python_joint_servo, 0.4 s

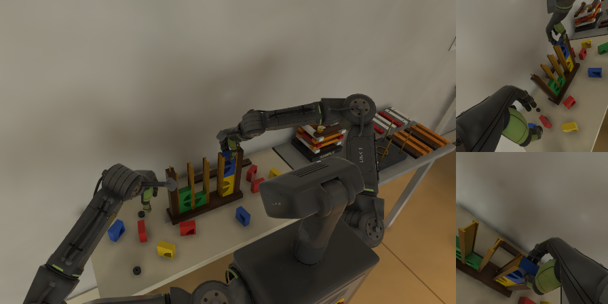R joints 133 28 -122 104 88 -60 76, 518 -96 1004, 0 1 -100, 100 0 0, 23, tips 16 28 124, 24 66 125, 7 65 125, -10 43 56, -22 42 51. L joints 109 73 -72 124 98 -80 28, 388 236 1057, 2 -3 -100, -88 47 -3, 38, tips 15 -20 124, 23 -73 125, 6 -73 126, -10 -40 66, -22 -39 60. Torso joints 318. Base. Camera -190 346 1736, 64 -40 -66, -49 -87 5
right.servo_j([2.328, 0.486, -2.138, 1.819, 1.544, -1.045, 1.319])
right.gripper.move(0.023)
right.move_thumb(0.016, 0.028, 0.124)
right.move_index(0.024, 0.066, 0.125)
right.move_middle(0.007, 0.065, 0.125)
right.move_ring(-0.010, 0.043, 0.056)
right.move_little(-0.022, 0.042, 0.051)
left.servo_j([1.894, 1.267, -1.264, 2.166, 1.716, -1.404, 0.486])
left.gripper.move(0.038)
left.move_thumb(0.015, -0.020, 0.124)
left.move_index(0.023, -0.073, 0.125)
left.move_middle(0.006, -0.073, 0.126)
left.move_ring(-0.010, -0.040, 0.066)
left.move_little(-0.022, -0.039, 0.060)
torso.move(0.318)
base.move(0.000, 0.000, 0.000)

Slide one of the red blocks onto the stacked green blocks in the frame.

right.servo_j([2.365, 0.504, -2.092, 1.771, 1.625, -1.097, 1.215])
right.gripper.move(0.038)
right.move_thumb(0.015, 0.021, 0.124)
right.move_index(0.024, 0.073, 0.125)
right.move_middle(0.007, 0.074, 0.125)
right.move_ring(-0.010, 0.041, 0.062)
right.move_little(-0.021, 0.039, 0.055)
left.servo_j([1.757, 1.276, -1.365, 2.169, 1.701, -1.108, 0.270])
left.move_thumb(0.015, -0.019, 0.124)
left.move_middle(0.006, -0.074, 0.125)
left.move_ring(-0.010, -0.040, 0.065)
